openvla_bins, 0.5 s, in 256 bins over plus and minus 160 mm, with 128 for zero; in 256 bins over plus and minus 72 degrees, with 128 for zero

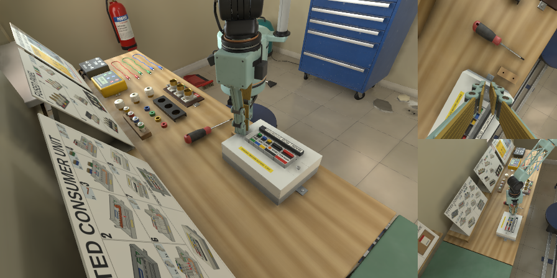R 99 -40 684, 11 73 68, 51 -62 59, 13. Base. Camera 534, -10 -73 -67

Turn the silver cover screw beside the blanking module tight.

128 132 124 120 71 75 18 128 128 128
